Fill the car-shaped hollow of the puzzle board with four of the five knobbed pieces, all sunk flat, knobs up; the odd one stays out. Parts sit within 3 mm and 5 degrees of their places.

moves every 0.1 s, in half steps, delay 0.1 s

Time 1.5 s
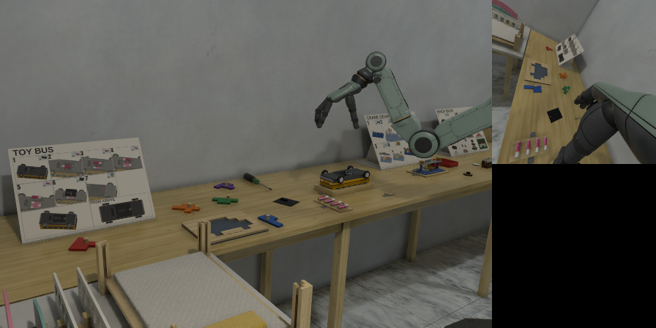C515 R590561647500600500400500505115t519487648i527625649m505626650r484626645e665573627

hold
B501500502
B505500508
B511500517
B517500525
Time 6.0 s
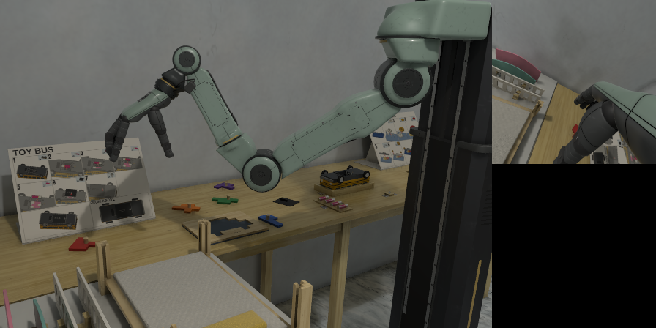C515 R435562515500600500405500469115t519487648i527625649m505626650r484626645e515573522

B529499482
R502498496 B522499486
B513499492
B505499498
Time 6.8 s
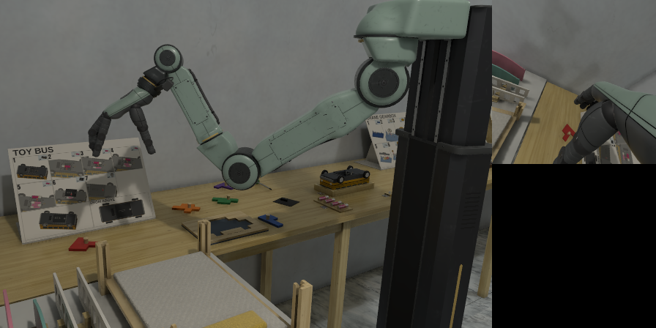C515 R424561521500600500403500475115t519487648i527625649m505626650r484626645e502573524

hold
hold
B500500500
Rr500498500
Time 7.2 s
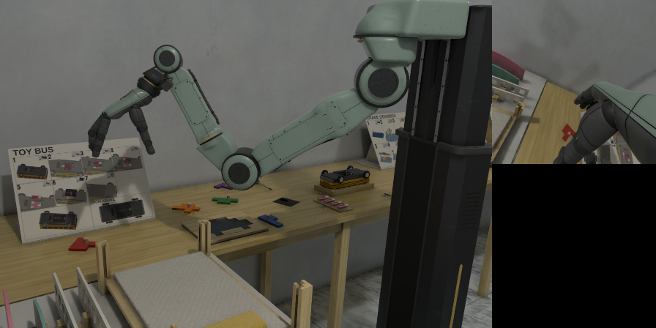C515 R424561521500600500403500475115t519487648i527625649m505626650r484626645e502573524

Ri502500500m501500500r500477500
Ri503500500m502500500r501439484
Rm503500500r502429448
Rr502455439
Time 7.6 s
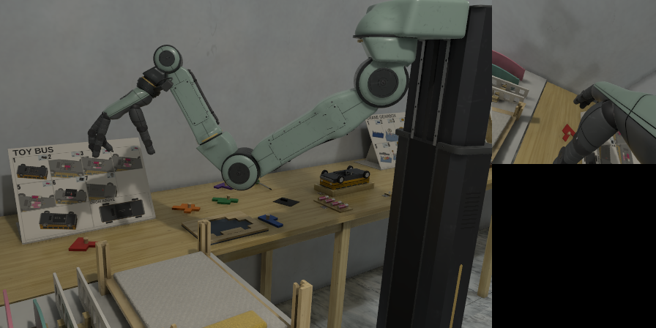C515 R423561521500600500403500475115t519487648i530625649m507626650r484577637e502573524

Rr502487456
Rr501499484
Rr501500495
R498502500t500502501i500496501m500498500r500500499
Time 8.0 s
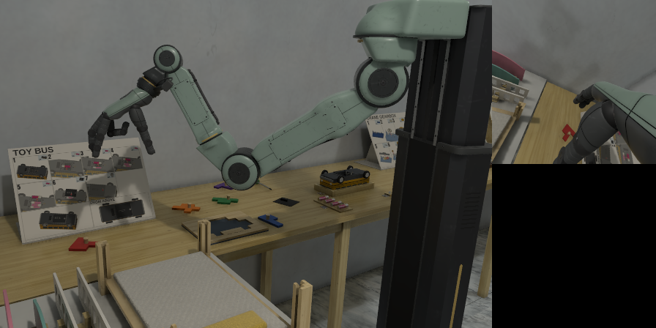C515 R423561521500600500403500475115t519487647i530625649m508626650r487548581e502573524

R490516505500502500500t500505501i500492501m500495500
R479534512500506500500t500508501i501490500m500492500
R464558521500512500500t500510501i501490500m500490500
R452576528500514500500t500509501i500491500m500490500
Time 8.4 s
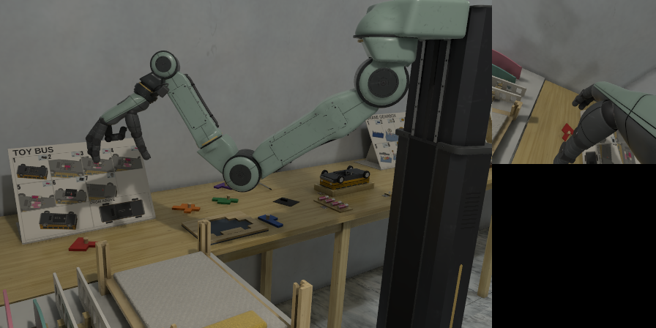C515 R420566523500600500402500478105t519493648i531614650m508619650r487548580e502574524

R445588534500516502500t500506500i500490500m500489500
R441594535502518502500t500504498i500490500m500489500
R441596535502518502500t500503498i500490500m500489500
R441596535500518502500t500506500i500490500m500490500
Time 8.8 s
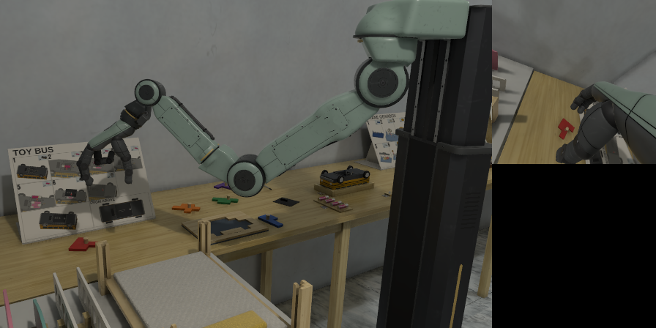C515 R408586530501600500401501490082t520502649i531602650m508605650r487548580e505578525

R441596537500518502500t500509500i500489500m500490500
R441596535502518504500t500511500i500489500m500490500
R445590534502518504500t500511500i500489500m500489500
R449582530502516504500t500511500i500489500m500489500
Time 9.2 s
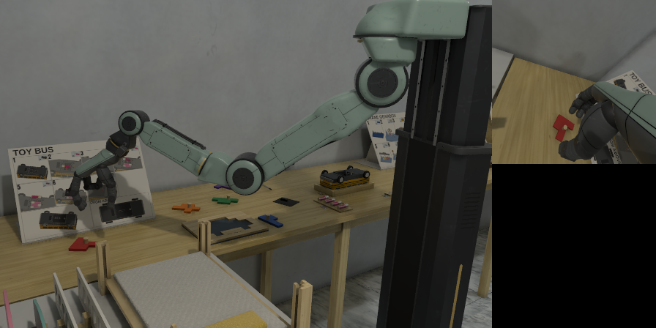C515 R395608538502600499400502503057t520513649i531588650m508591650r487548580e505576525

R456576526502514504500t500511500i500494500m500490500
R466574521502510504500t500511500i500496500m500495500
R477562514502506504500t500511500i500499500m500497500
R487544507502504504500t500503499i500497499m500497499r500500499
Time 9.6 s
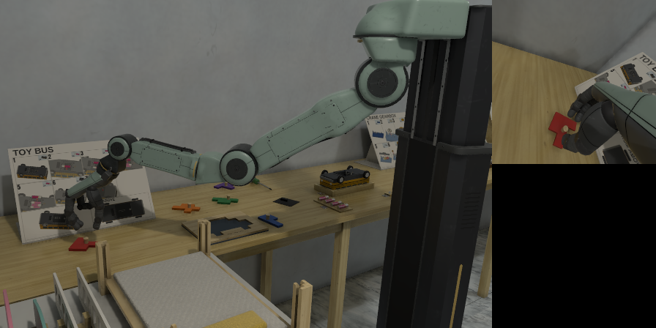C515 R386624543502600499401502512034t520527649i531579650m508580650r487548580e500571527

R496526504t499500500i500500499m500499500r500500499
R498510500t500502500i500501500r500500499
Rt500504499i500499500m500499499
R500502500t501514497i499493499m500493498r500500498
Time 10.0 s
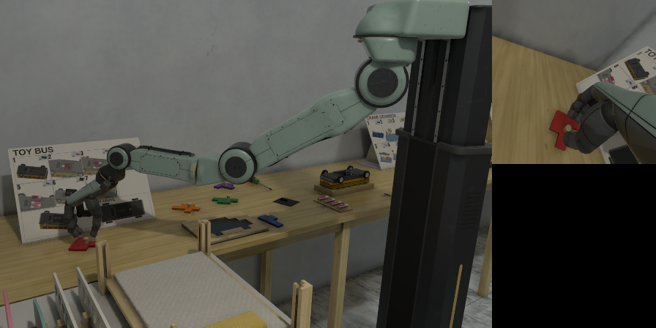C515 R385629544500600500401500513029t520531649i531579650m508579650r487548579e500569527

Rt500501500i500501500m500500501r500500501
Rt500501500i500501500m500500501r500500501
Rt499494502i500502501
R500506502t500500501i500499501
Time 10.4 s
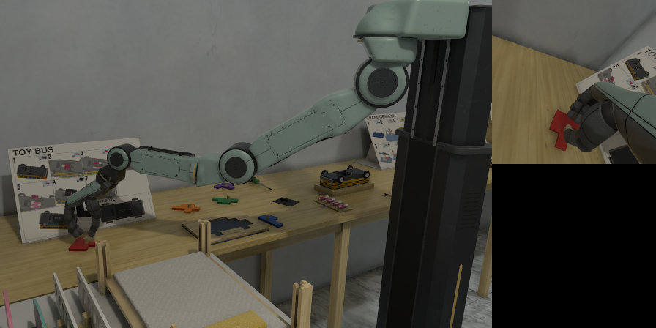C515 R385629544500600500401500513023t520536648i531577649m508577650r487548579e500570527

R502516504t500502500i500499500m500498499
R502522502t500501500m500500501
R502522500t500501500m500501500
R500518500m500501500
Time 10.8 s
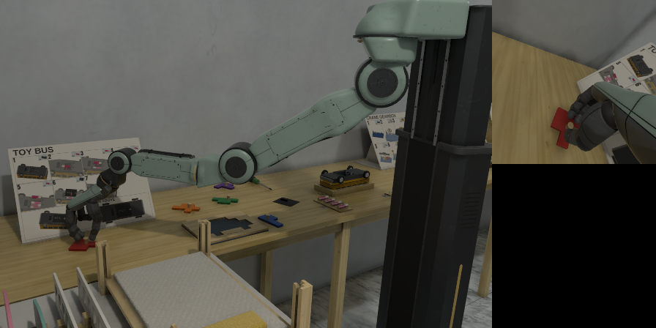C515 R385633544500600500401500513022t520535648i530576650m508576650r487548579e500570527

R500514500
R500512500
R500516500
hold
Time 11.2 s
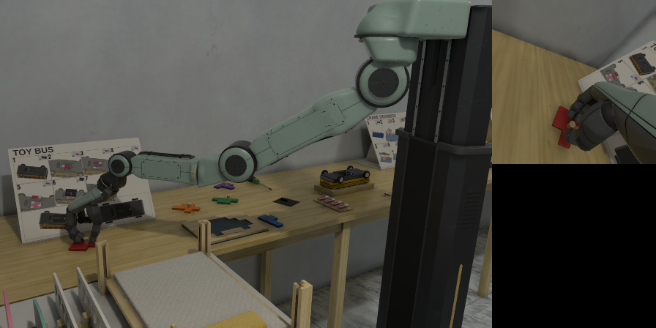C515 R385635544500600500401500513022t520535649i530576650m508577650r487548579e499569527

hold
R502506498t500502500i500499500m500498500
R502496498t500505500i500496500m500496500
R500494500m500496500
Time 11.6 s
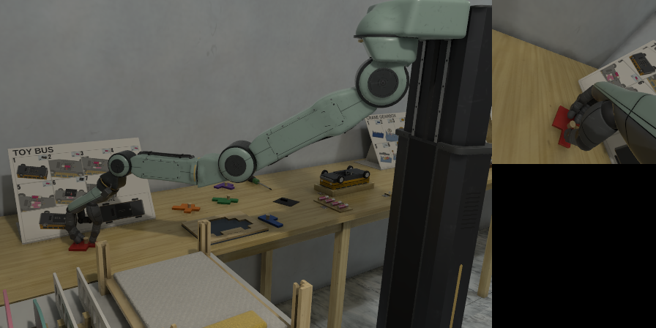C515 R385635544500600500401500513020t520536648i530576650m508576650r487548579e499569527

R500496500t500504500i500496500m500495500
Rt500504500i500496500m500495500
R500500500t500504500i500496500m500495500
R500502500t500504500i500496500m500495500
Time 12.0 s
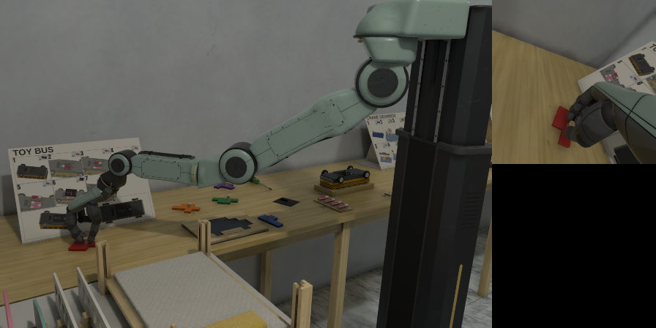C515 R385634544500600500401500513009t520541649i531570650m508570650r487548579e500570527

R500502500t500499500i500496500m500501500
Rt500503499i500500499m500499499
R500502500t500507498i499499499m500497499r500500498
R500504500t500508498i499499499m500496499r500500496
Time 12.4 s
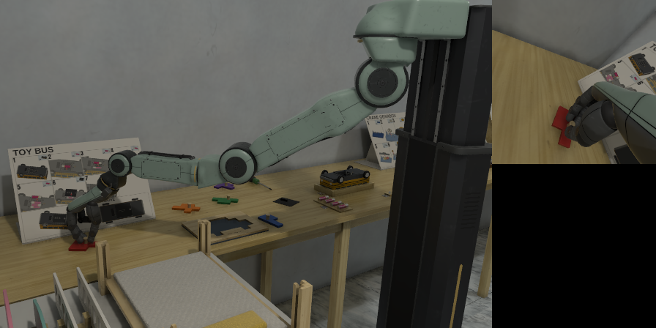C515 R385634544500600500401500513008t520542649i531568650m508568650r487548579e500570527

R500506500i499497499
R500506500r500500497
Rt501507498i500496499r500500497
Rt501508498m499496498r500500497
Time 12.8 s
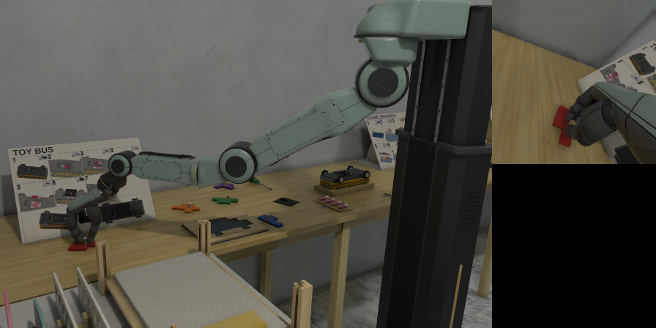C515 R385635544500600500401500513006t520543648i530569649m508567650r487549575e500569527

Rt501509498i499496499r500501497
Rr500501497
R500496500t501509497i499495498m500495498r500501497e500492500
R500482500e500476500
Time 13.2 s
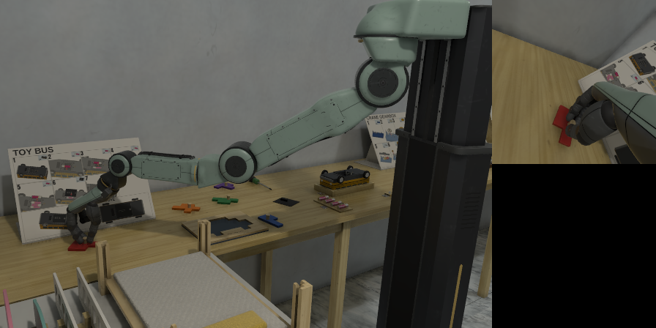C515 R385635544500600500401500513004t520545648i530569650m507567650r487550571e500569527

R498462500t500507498i499495499m500496499r500501498e500462500
R500448498t500505499i499496499m500497499e500460498
R500444498r500502499e500460498
R500454500e500460500
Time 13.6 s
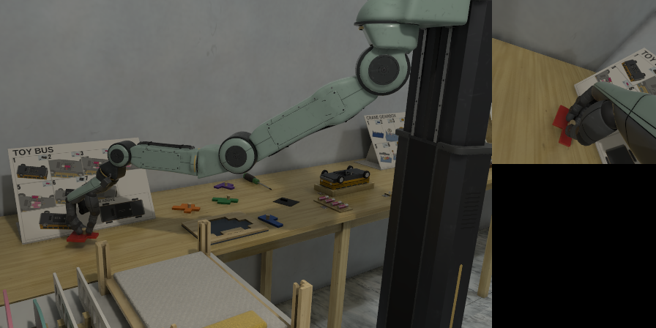C515 R385626544500600500401500513005t520544649i531568650m508567650r487551568e500562527

R500462500i499497499e500460500
R500462500e500460500
R502468500e498458500
R502480500e498466500
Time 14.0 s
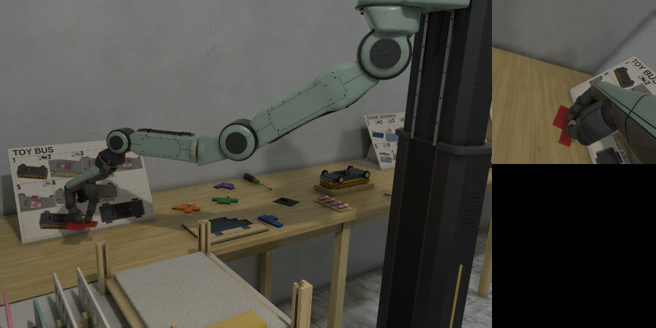C515 R385617544500600500401500513005t520544649i530568650m508566650r487552568e500554527

Re498486500
hold
hold
hold
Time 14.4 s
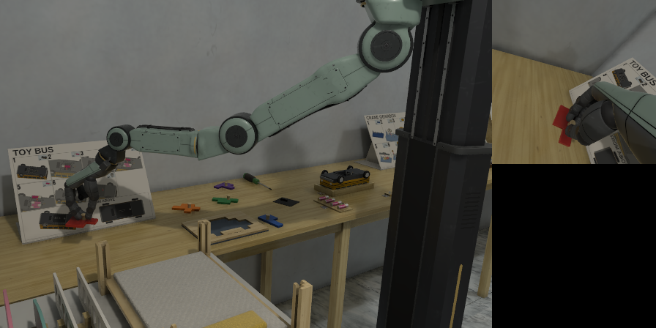C515 R385616544500600500401500513005t520544649i530568650m508566650r487552568e500549527

R502498500
R517500507500498500500
R537502513500496500500
R556504521500492500500
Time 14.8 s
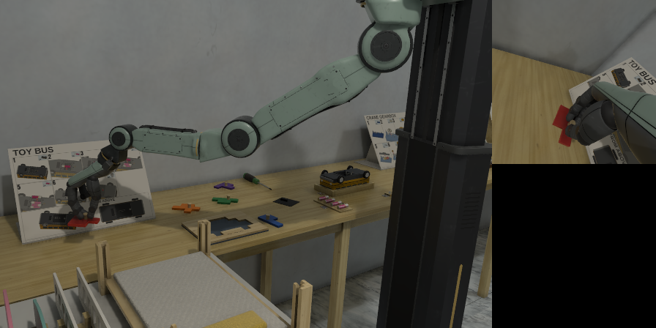C515 R388616545500600500401500512005t520544649i530568650m508566650r487552568e501552527

R568504526500488500500t500508497i499496498
R582506531500486498500t500509497i499495498
R595508536498486498500m500496498r500500499
R605508539498484498500
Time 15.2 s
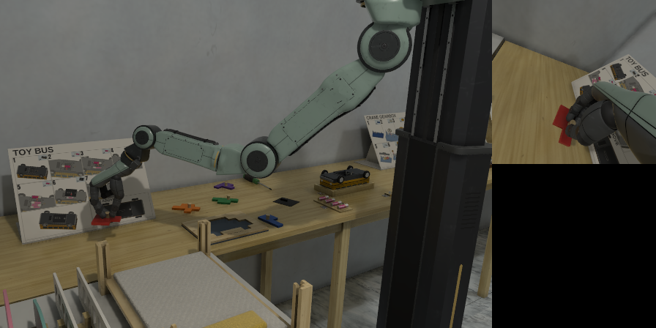C515 R404616551499600501400499503004t520544648i530568649m508567650r487552568e514566529

R607508541500482498500
R605508539500484498500
R605508539498484498500
R605508539498482498500
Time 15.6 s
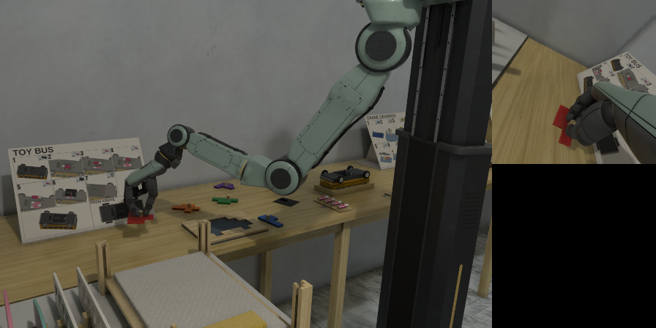C515 R427618560499600501400499491004t520544648i530568649m508566650r487552567e532578531

R605508541498482498500
R605508541500484496500
R605508541500484496500
R605508539498484498500
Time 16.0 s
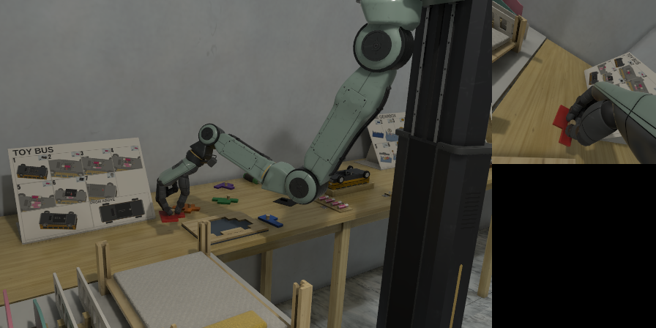C515 R450619568499600501402499479004t520544648i530568649m508566650r487552567e546585533

R607508539498484498500
R605510541500484498500
R601510538500484498500
R590514533498484496500
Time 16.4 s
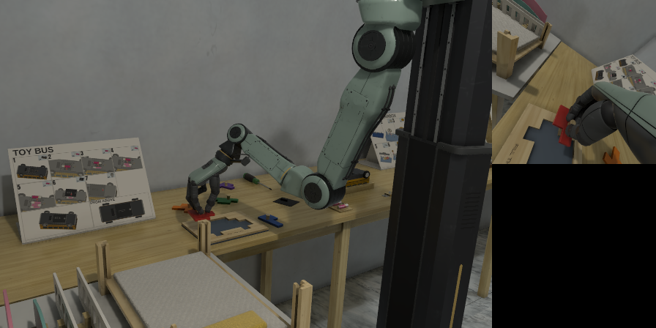C515 R473621577498600500406499467004t520544648i530568649m508566650r487552567e558589533

R574522528498488496500
R551530520500492498500
R525534510500496498500
R508526505
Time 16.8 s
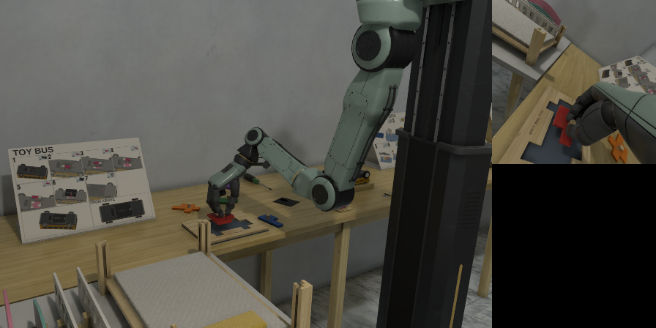C515 R487627582499600500408499460003t519544648i530568649m508565649r487552567e564590533

R502514502
R500506500
R500504500
Rt503508498m500499500
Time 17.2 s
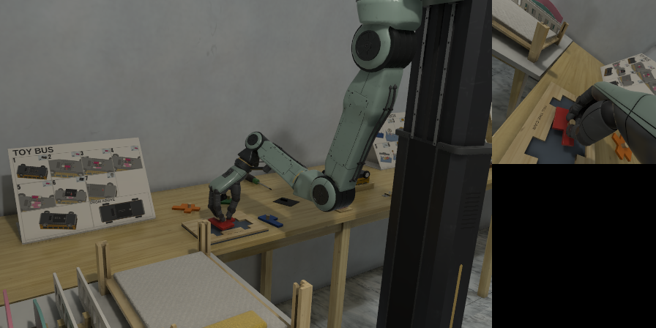C515 R488630582500600500409500460003t518545648i531569650m508564648r487552567e565590533

hold
hold
Rt501506498m500501500
Rt501505498i499495498
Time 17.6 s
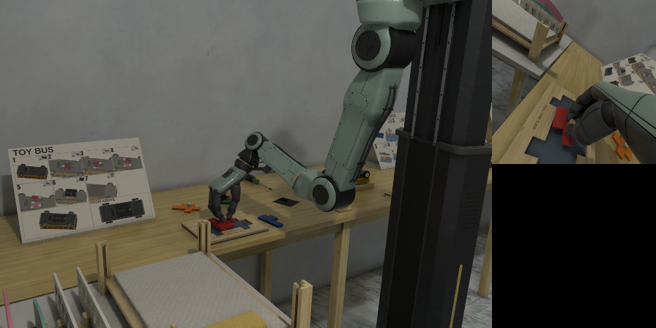C515 R488630582500600500409500460003t520545648i531569650m508564649r487552567e565590532

R500500500500502500500i499494498
R502500502500514500500r500500501
R504502502500526500500
R502504502500520500500
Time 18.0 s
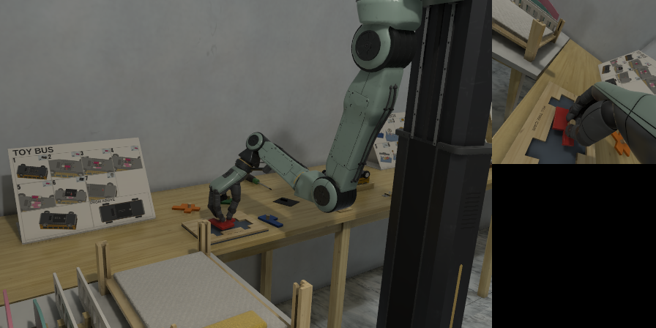C515 R488630583500600500406500466004t520544648i531568650m508566649r487552568e565591532

R500504500
R500508500
R500514500
R502512498
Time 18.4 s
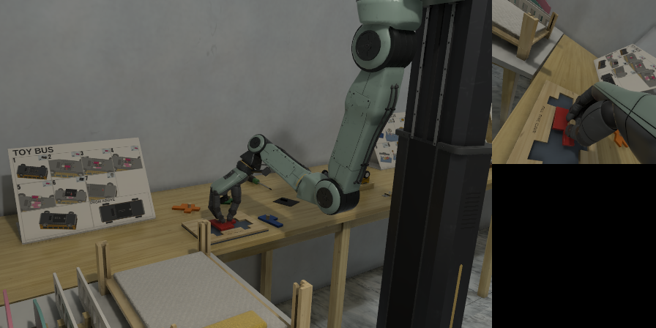C515 R488632583500600500404500472004t520544648i531568649m508566649r487552568e567591529

R502510496i499496499
R502510498t501507498m500498499
R500512498t501508498i499495499m500496498
Rr500500499
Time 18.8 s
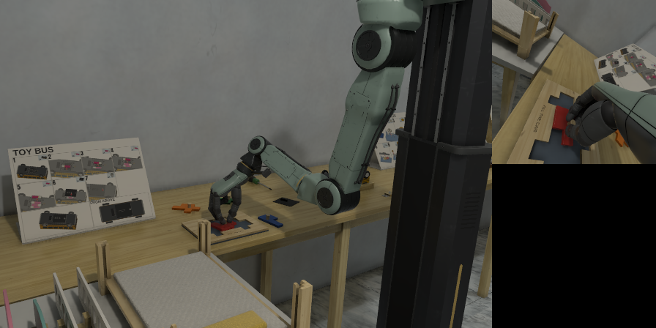C515 R488632583500600500404500472004t520544648i531567649m508567650r487552568e567591529

Rt501509498
hold
hold
R502504498
R502498498502502500500
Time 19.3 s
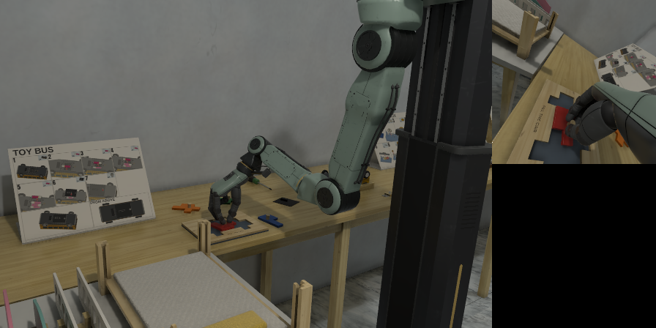C515 R488632583500600500404500472004t520544648i531567650m508567650r487552567e567591529

R500498502502508500500
R500498504500512500500
R500500504500508500500t500505499m500497499
hold
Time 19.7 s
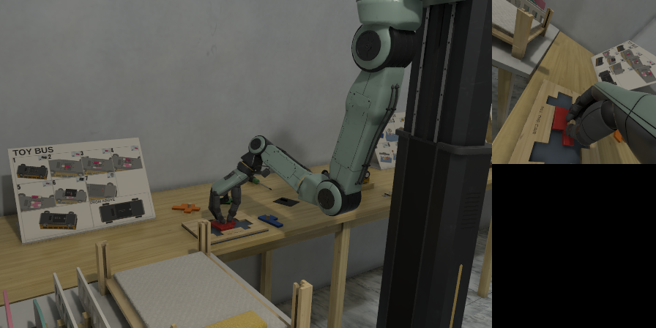C515 R488632583500600500402500478004t520544648i531568650m508567650r487552567e568592528

R498502500r500500501
R500504498t500506498
R502506496
R502506496
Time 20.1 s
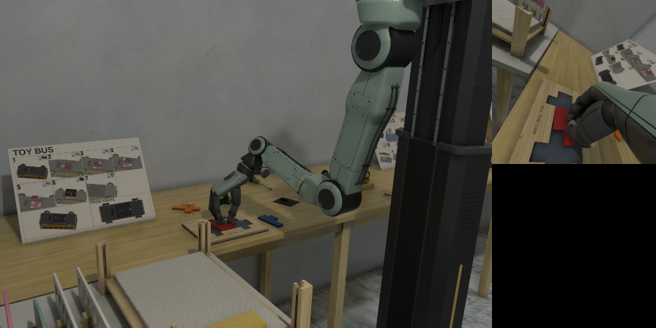C515 R488633583500600500402500478004t520544649i531567650m508567650r487552568e568592528

R500504496
R500504498
Rt501507498
Rt501508498m500496498
Rt501509497i498494498r500500499
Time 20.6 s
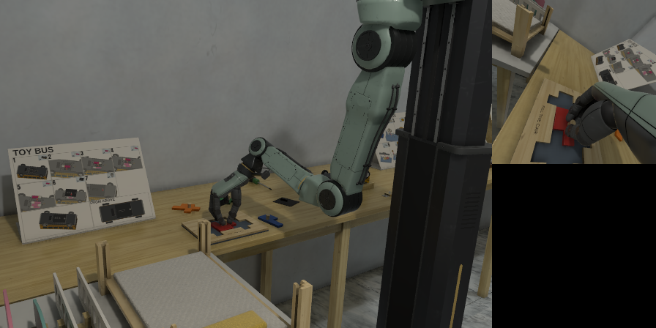C515 R488633583500600500402500478004t520544648i530567650m508567650r487552567e568592528

hold
Rm500495498
R500500498
R502498498t501507498i499495498m500497498
Rt500502499i500498499m500499499
Rt499500500i500501500m500501500
Rt500499500
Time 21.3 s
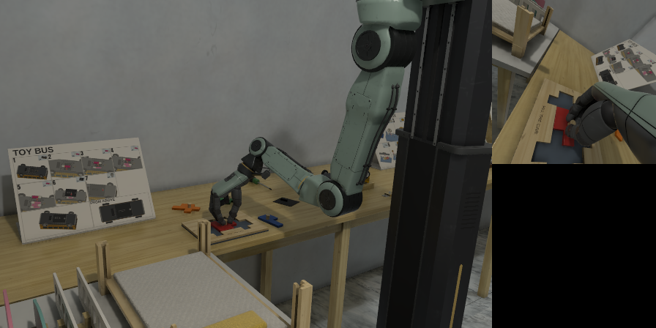C515 R488633583500600500402500478004t520544648i530568650m508566649r487552567e569592527

Ri500501500m500502500
Rt500499500i500501500
Rt500497500i500504500m500504500
Rt500493500i500508500m500508500r500498504
Rt500493500m500508500r500497507
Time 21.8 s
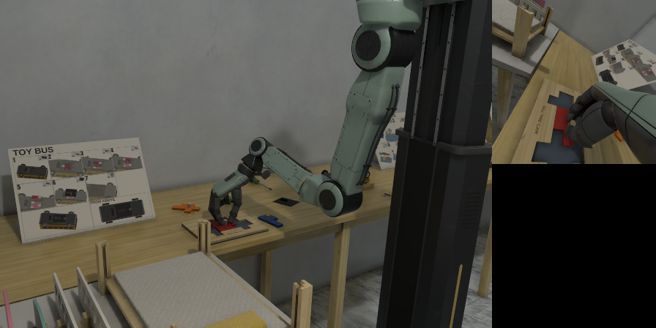C515 R488633582500600500402500478010t520541648i530570650m508570650r487552567e569592527

Rt500497500i500503500m500504500r500497508
R498496500i500501500r500499507
R500480500t500498500i500502500m500502500r500500505
R500462506500502500500r500500503
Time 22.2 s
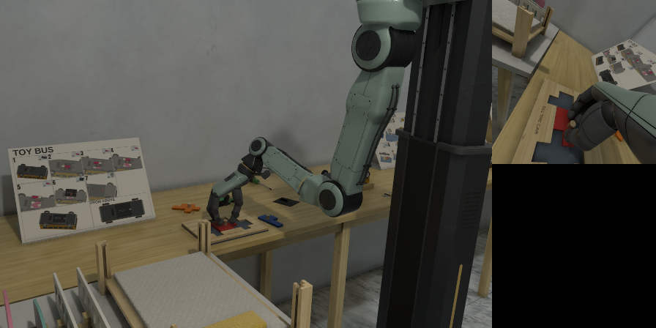C515 R488633582500600500402500478022t519536648i530576650m508577650r487548576e568592527

R500452530500504500500r500500502
R501452560500504500500i500501500
R501468590500506500500
R499488608500508500500
